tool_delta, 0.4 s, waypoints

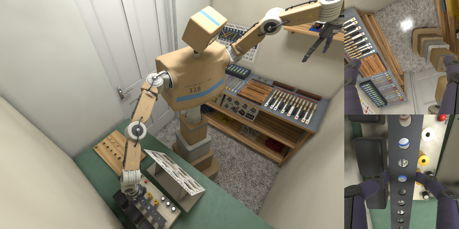R -263 1016 277, 1 100 0, 67 -1 74, 33, tips 0 -24 145, 0 26 146. L 666 458 756, 0 100 0, -88 0 -47, 126, tips 0 75 146, 0 -74 147. Base. Camera 1227, -5 74 67, 100 7 0

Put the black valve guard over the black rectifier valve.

R501499520500500500485t500525490i500463483 L500500500 B500500500
